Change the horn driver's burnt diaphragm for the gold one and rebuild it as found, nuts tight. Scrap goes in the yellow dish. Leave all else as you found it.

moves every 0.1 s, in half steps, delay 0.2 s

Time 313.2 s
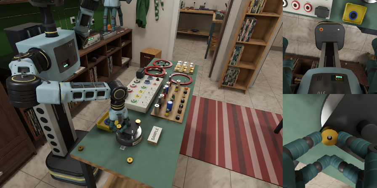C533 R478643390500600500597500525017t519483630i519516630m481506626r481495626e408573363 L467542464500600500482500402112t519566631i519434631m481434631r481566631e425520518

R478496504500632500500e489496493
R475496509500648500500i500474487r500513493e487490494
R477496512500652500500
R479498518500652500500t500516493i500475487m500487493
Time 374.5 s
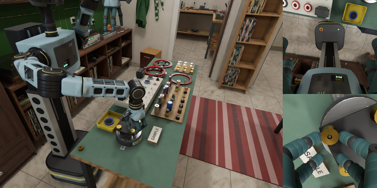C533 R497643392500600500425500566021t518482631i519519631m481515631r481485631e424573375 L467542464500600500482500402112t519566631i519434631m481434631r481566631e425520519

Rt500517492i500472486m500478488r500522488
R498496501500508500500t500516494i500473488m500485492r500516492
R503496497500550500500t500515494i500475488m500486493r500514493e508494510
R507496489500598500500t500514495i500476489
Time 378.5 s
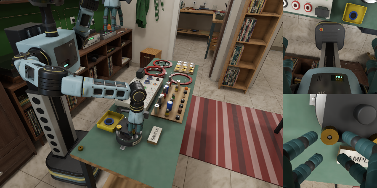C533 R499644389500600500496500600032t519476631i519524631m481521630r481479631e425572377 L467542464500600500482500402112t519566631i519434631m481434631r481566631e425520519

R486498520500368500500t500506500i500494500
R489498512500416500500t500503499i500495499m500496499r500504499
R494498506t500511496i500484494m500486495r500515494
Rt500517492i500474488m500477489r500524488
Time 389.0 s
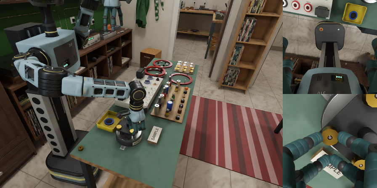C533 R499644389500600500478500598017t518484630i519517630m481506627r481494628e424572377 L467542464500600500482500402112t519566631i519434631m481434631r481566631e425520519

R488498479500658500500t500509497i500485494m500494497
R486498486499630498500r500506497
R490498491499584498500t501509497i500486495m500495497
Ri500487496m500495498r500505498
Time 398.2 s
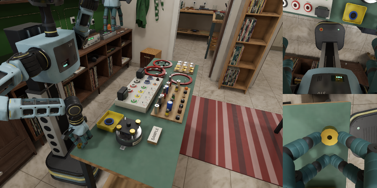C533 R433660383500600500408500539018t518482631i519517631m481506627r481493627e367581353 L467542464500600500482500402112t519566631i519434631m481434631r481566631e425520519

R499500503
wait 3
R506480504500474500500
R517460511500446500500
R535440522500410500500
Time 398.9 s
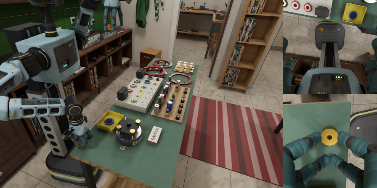C533 R433660383500600500407500537018t518482631i519517631m481506627r481493627e367581353 L467542464500600500482500402112t519566631i519434631m481434631r481566631e425520519

R553430530500388500500
R568428538500370500500
R577430543500364500500
R582436547500360500500
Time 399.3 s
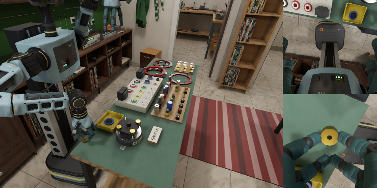C533 R441650387500600500402500481018t518482631i519517631m481506627r481493627e375578353 L467542464500600500482500402112t519566631i519434631m481434631r481566631e425520519

R583440549500358500500
R586444551500358500500e598466527
R588448552502358499500e597464534
R591454553502358499500
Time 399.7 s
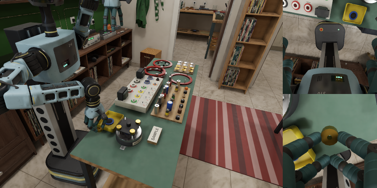C533 R454640394499600500445499417018t518482631i519517631m481506627r481493627e390574355 L467542464500600500482500402112t519566631i519434631m481434631r481566631e425520519

R593462552501358497500
R593476552501360497500
R590492551499366498500
R570516541499382498500
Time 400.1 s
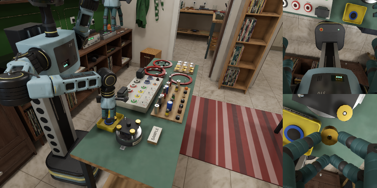C533 R470634402499600500522500402018t518482631i519517631m481506627r481493627e406569362 L467542464500600500482500402112t519566631i519434631m481434631r481566631e425520518

R549534530499402498500
R522532515501436497500
hold
R501506502
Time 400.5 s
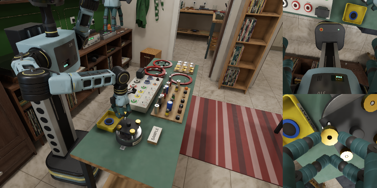C533 R480637408499600500572501431018t518482631i519517631m481506627r481493627e416571368 L467542464500600500482500402112t519566631i519434631m481434631r481566631e425520518

hold
hold
R499498503
R499500503
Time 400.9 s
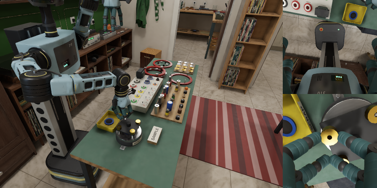C533 R480638408500600500576500435018t518482631i519517631m481506627r481493627e416572368 L467542464500600500482500402112t519566631i519434631m481434631r481566631e425520518

R499504503
R496510501
R496512501e506498504
R496512501
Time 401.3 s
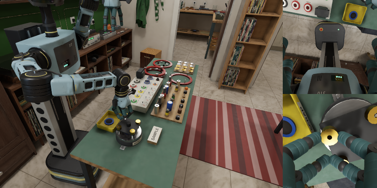C533 R480639408500600500576500435018t518482631i519517631m481506627r481493627e416572368 L467542464500600500482500402112t519566631i519434631m481434631r481566631e425520518

R499512503
R499510503
hold
hold
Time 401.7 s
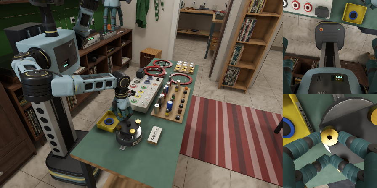C533 R480641408500600500576500435018t518482631i519517631m481506627r481493627e416572368 L467542464500600500482500402112t519566631i519434631m481434631r481566631e425520519

hold
Rt500511496i500483494
hold
hold
R499504503
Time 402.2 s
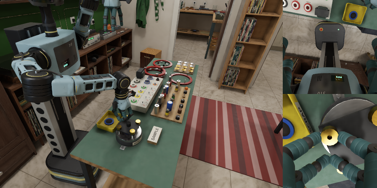C533 R480642408500600500576500435019t518483631i519517631m481506627r481493627e416572368 L467542464500600500482500402112t519566631i519434631m481434631r481566631e425520519

R497510503500506500500
R493508509500548500500
R488502515500596500500
R488498521500636500500
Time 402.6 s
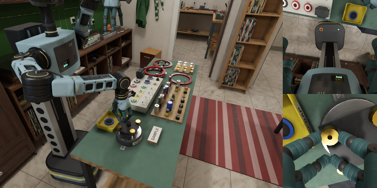C533 R480643408500600500574500433018t518483631i519517631m481506627r481493627e416573368 L467542464500600500482500402112t519566631i519434631m481434631r481566631e425520519

R492500526500652500500e510492509
R497500527500656500500
R501500527500658500500
R507500527500658500500
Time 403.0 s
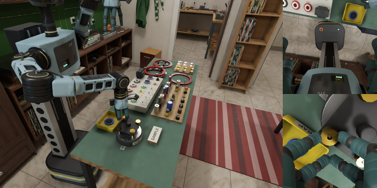C533 R479643411500600500512500401018t518483631i519517631m481506627r481493627e417572369 L467542464500600500482500402112t519566631i519434631m481434631r481566631e425520519

R512500523500658500500
R517500519500658500500
R520500516500658500500e520496521
R523500511500658500500e521490522
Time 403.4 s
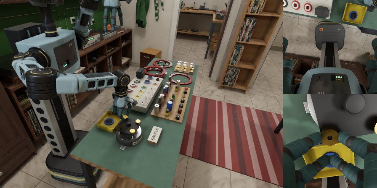C533 R480643415500600500430500428018t518483631i519517631m481506627r481493627e420571372 L467542464500600500482500402112t519566631i519434631m481434631r481566631e425520518

R523500505500656500500
R523500500500656500500
R523500494499656498500
R521500488499658498500
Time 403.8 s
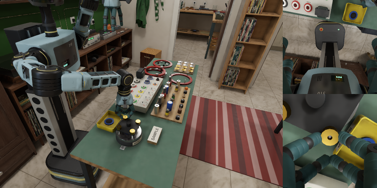C533 R484643416500600500400500509018t518483631i519517631m481506627r481493627e422570375 L467542464500600500482500402112t519566631i519434631m481434631r481566631e425520519

R517500483499658498500t501508497i499487495m500496498r500504498
R512500481499658498500t500503500i500495499m500499500r500501500e501492504
R508500480500642500500t500499500i500501500m500501500r500499500
R502500493500558500500t500497500i500503500m500503500r500497500
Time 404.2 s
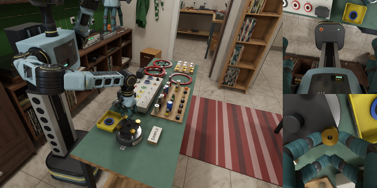C533 R487643414500600500444500583019t518483631i519517631m481506627r481493627e423570376 L467542464500600500482500402112t519566631i519434631m481434631r481566631e425520519

R496498508500462500500t500495500i500505500m500505500r500495500
R490498519500386500500t500494500i500505499m500511502r500490502
R485498522500354500500t500497500m500512503r500489503
R479498520500346500500i500501500m500510503r500490503
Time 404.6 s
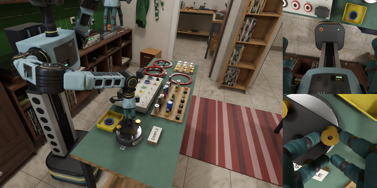C533 R488643413500600500468500595027t518479631i519521632m481510627r481490627e424570376 L467542464500600500482500402112t519566631i519434631m481434631r481566631e425520519

R478498516500344500500m500507502r500493502e494500494
R474498511500342500500
R475498507500342500500
R473498501500342500500
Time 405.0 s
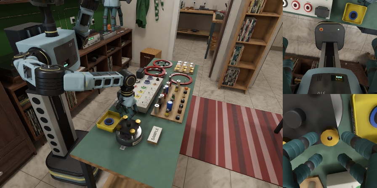C533 R485643416500600500407500537031t518476631i519523631m481521630r481479630e422570375 L467542464500600500482500402112t519566631i519434631m481434631r481566631e425520519

R475498494500344500500
R477500489500344500500
R480500484500344500500e484500484
R485500482500342500500
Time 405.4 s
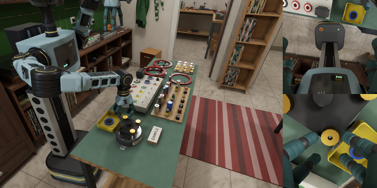C533 R481643416500600500413500451031t518476631i519523631m481522631r481478631e420571372 L467542464500600500482500402112t519566631i519434631m481434631r481566631e425520519

R488498479500342500500
R495498479500342500500
R500498477498342501500t501504500i500494499m500496500r500504500
R505498477498342501500
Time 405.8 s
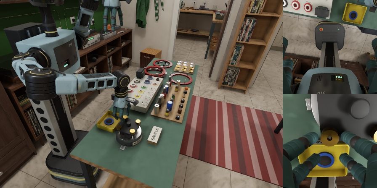C533 R479643412500600500483500401031t518476631i519523631m481522631r481478631e417572369 L467542464500600500482500402112t519566631i519434631m481434631r481566631e425520519

R510498480498350501500t500504500m500496500
R509498488500392500500t500504500i500496500m500496500r500504500
R504498494500440500500t500505499i500492498m500493498r500507498
R500500500t500517493i500475488m500476489r500524489e503496503
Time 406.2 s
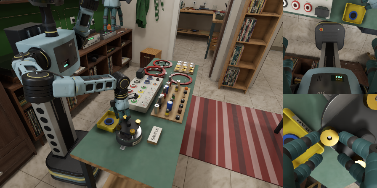C533 R480643408500600500564500423023t519480631i519519631m481519631r481481631e416573368 L467542464500600500482500402112t519566631i519434631m481434631r481566631e425520519

Rt500526486i500461475m500464477r500536477
Ri500463476m500471480r500529480
Rt500524488i500465479m500478486r500522486
Rt500522490i500466481m500480488r500520488
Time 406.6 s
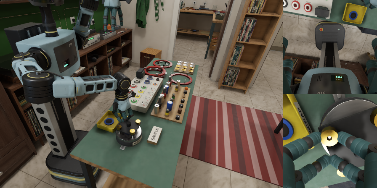C533 R480643408500600500576500435017t519483630i519516630m481505626r481495626e416573369 L467542464500600500482500402112t519566631i519434631m481434631r481566631e425520519

R496496506500528500500t500520491i500468483m500482490r500518490
R491496512500574500500i500469483r500517490
R487496517500620500500t500519492i500470484m500483491r500516491
R489498523499644498500t500518493i500471486m500485492r500515492e506494506
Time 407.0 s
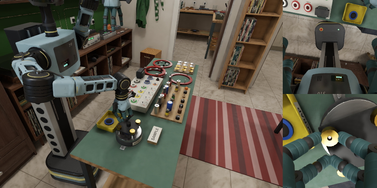C533 R480643408500600500572500430017t519483630i519516630m481505626r481495626e416573369 L467542464500600500482500402112t519566631i519434631m481434631r481566631e425520519

R492498526499654498500t500517493i500472486r500514492e510492509
R497498529500656500500i500474487m500487493r500513493e513492512
R503498527502658499500t500516494i500475488m500488494r500512494e513494512
R509498526502658499500t500515494i500476489m500489494r500511494e516496516
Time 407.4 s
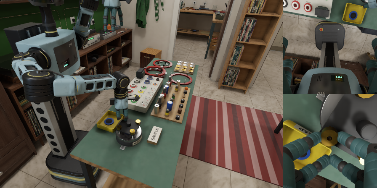C533 R479643411500600500501500400017t519483630i519516630m481505627r481495627e417572369 L467542464500600500482500402112t519566631i519434631m481434631r481566631e425520519

R514498523500658500500r500511495e519498519
R517498519500658500500t500514495i500477490m500490495r500510495e520494521
R522498514500658500500
R522498509499658498500i500478490m500491495r500509495
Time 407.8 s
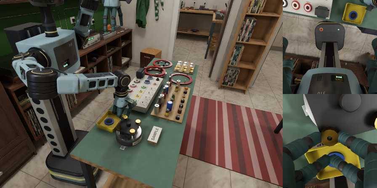C533 R480643415500600500423500436017t519483630i519517631m481505627r481494627e420571372 L467542464500600500482500402112t519566631i519434631m481434631r481566631e425520519

R525498504499658498500t500513495
R525498498499658498500i500479491m500492496r500508496
R523498492500658500500t500512496
R519498487500656500500m500493496e508494510
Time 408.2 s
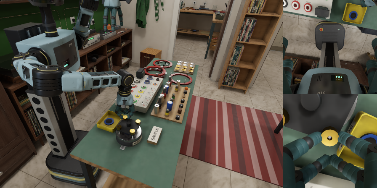C533 R484643416500600500402500520018t519483630i519517631m481506627r481494627e423570375 L467542464500600500482500402112t519566631i519434631m481434631r481566631e425520518

R516498484500656500500t500506498i500489496m500496498r500504498e505492507
R510498480499656498500t500501500i500501500m500499500r500499500e501492502
R505498485t500498500i500502500m500502500r500498500e501494502
R500498500500510500500t500496500i500504500m500504500r500496500
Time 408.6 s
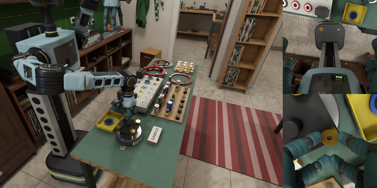C533 R487643414500600501453499588019t519483630i519517631m481506627r481494627e423570376 L467542464500600500482500402112t519566631i519434631m481434631r481566631e425520519

R495498515500420500500t500496500i500504500m500505500r500496500
R488498521498366501500
R482498521498348501500t500499500m500508502r500492502
R477500519498344501500m500509503r500491503
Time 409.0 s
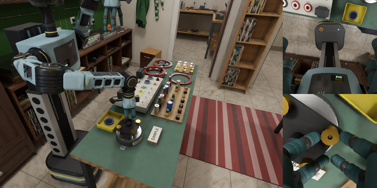C533 R488643413500600500459500591027t519478631i519522631m481510627r481490627e423570376 L467542464500600500482500402112t519566631i519434631m481434631r481566631e425520518

R475500513500342500500t500499500m500509503r500491503e495504493
R474500509500342500500m500507502r500493502e490500489
R473498503500342500500
R473498497500344500500r500497501
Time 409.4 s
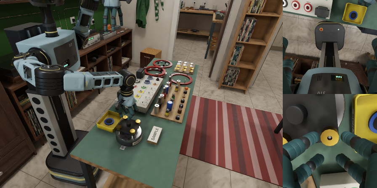C533 R484643416500600500404500526029t519478631i519523631m481519630r481481630e422570374 L467542464500600500482500402112t519566631i519434631m481434631r481566631e425520519

R476498492500344500500
R478498486500342500500m500501500
R483498483500342500500
R486498479498342501500e487502488
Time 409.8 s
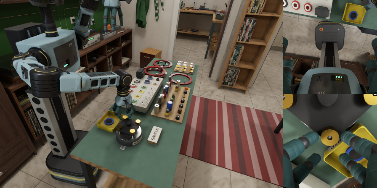C533 R481643415500600500418500442030t519477631i519523631m481522631r481477631e419571371 L467542464500600500482500402112t519566631i519434631m481434631r481566631e425520519

R490500478498342501500e490502491
R496500478498342501500e494502494
R501500478500344500500t500504500i500495500m500496500r500505500e494506494
R508498480500344500500e497506497
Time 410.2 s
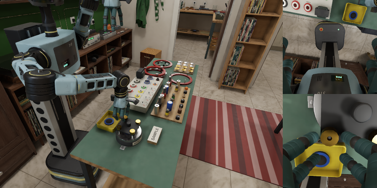C533 R479643412500600500494500400030t519477631i519523631m481523631r481477631e417572369 L467542464500600500482500402112t519566631i519434631m481434631r481566631e425520519

R509498484500370500500t500504500i500495500m500496500r500505500
R507498491500416500500t500504500i500496500m500496500r500504500
Rt500505499i500492497m500493498r500508497
Rt500516493i500474488m500476489r500524488
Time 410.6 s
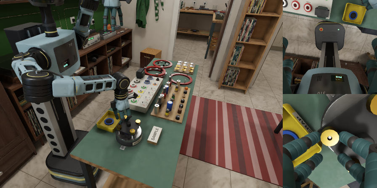C533 R480643408500600500569500428023t519480631i519519631m481519631r481482631e416573368 L467542464500600500482500402112t519566631i519434631m481434631r481566631e425520519

Rt500525487i500461476m500465478r500536477
Ri500463478m500472482r500527482
R497496503498508501500t500522490i500466481m500480488r500520488
R492496507500550500500t500520492i500468483m500482490r500518490
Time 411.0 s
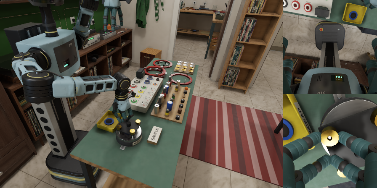C533 R480644408500600500576500435018t519483630i519517631m481506626r481496626e416573368 L467542464500600500482500402112t519566631i519434631m481434631r481566631e425520519

R488496515500598500500t500519492i500469484m500483491r500517491
R488496521500636500500i500470484m500483491r500516491
R490496525500650500500t500518493i500472486m500485492r500515492e506494506
R495496527500656500500t500517493i500473487m500486493r500513493e513488512
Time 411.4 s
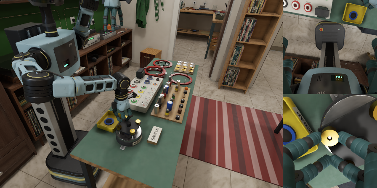C533 R479643409500600500552500415018t519483630i519517631m481506627r481496626e416573368 L467542464500600500482500402112t519566631i519434631m481434631r481566631e425520519

R501496527499656498500t500516494i500474488m500487493r500512493
R507498527499658498500t500515494i500475489m500488494r500511494
R510498524499658498500i500476489m500489494r500510494
R515498520500658500500t500514495i500477490m500490495r500510495
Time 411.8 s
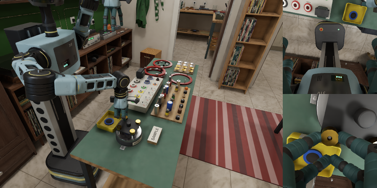C533 R479643413500600500468500405018t519483630i519517631m481506627r481495627e418571370 L467542464500600500482500402112t519566631i519434631m481434631r481566631e425520519

R520496516500658500500r500509495
R523496511500658500500m500491495e517494519
R524498507499658498500t500513495i500478490e517492519
R523498500499658498500i500478491m500492496r500508496e515490518
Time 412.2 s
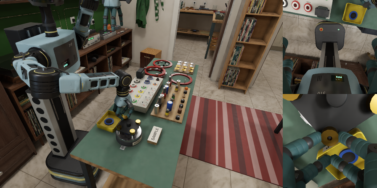C533 R482643416499600500406499465018t519483630i519517631m481506627r481495627e421571373 L467542464500600500482500402112t519566631i519434631m481434631r481566631e425520519

R521498495499656498500t500512496
R519496489499656498500i500479491
R516496486499656498500t500509497i500484494m500494497r500506497
R512498481500658500500t500503499i500494498m500498499r500502499
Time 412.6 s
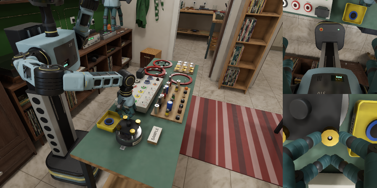C533 R486644416500600500414500551019t519483630i519518631m481507627r481495627e423570375 L467542464500600500482500402112t519566631i519434631m481434631r481566631e425520519

R508498480500642500500t500499500i500501500m500501500r500499500
R502498493500560500500t500497500i500503500m500503500r500497500
R496498508500464500500t500496500i500505500m500505500r500495500e504496505
R490498520498386501500m500504500
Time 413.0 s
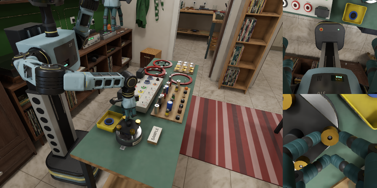C533 R488643412500600500481500598022t519481631i519519631m481508627r481494627e423570375 L467542464500600500482500402112t519566631i519434631m481434631r481566631e425520519

R485498522498354501500t500499500i500502500m500507502r500492502
R482498521500344500500m500508503r500490503
R478498516500344500500t500499500m500508503r500490503
R474500511500342500500m500507502r500492502
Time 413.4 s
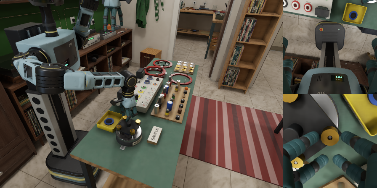C533 R487643415500600500432500573029t519478631i519523631m481514628r481488628e423570376 L467542464500600500482500402112t519566631i519434631m481434631r481566631e425520519

R472498505500342500500
R472498499500342500500r500497501e486502486
R475498494500344500500e484498484
R477498489500344500500m500501500
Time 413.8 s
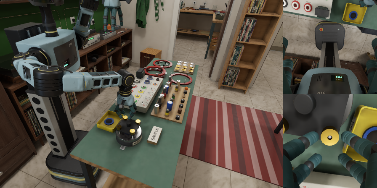C533 R483643416500600500400500493030t519477631i519523631m481521631r481479630e421571373 L467542464500600500482500402112t519566631i519434631m481434631r481566631e425520519

R480498486500344500500m500501500r500499500
R485500482500342500500
R490500478500342500500
R494498477500342500500
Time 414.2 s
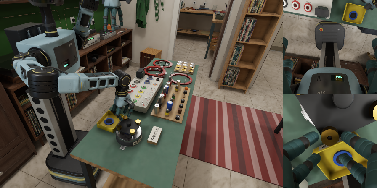C533 R479643414500600500442500419030t519477631i519523631m481522631r481477631e418572370 L467542464500600500482500402112t519566631i519434631m481434631r481566631e425520518

R498498477498342501500t500504500i500494499m500496500r500504500e494504494
R505498479498342501500e497502497
R510498481500350500500t500504500i500494500m500496500r500504500e500500500
R508500487500392500500t500504500i500496500m500496500r500504500
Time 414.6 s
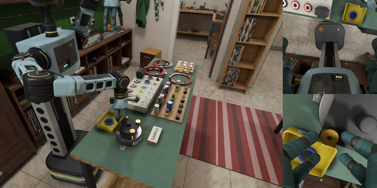C533 R479643410500600500527500404026t519479631i519521631m481521631r481479631e416573369 L467542464500600500482500402112t519566631i519434631m481434631r481566631e425520519

R504500494500440500500t500505499i500492498m500492498r500508498
Rt500516493i500474487m500475488r500525488
Rt500526486i500461475m500464477r500536477
Rt500524488i500464477m500473482r500528482
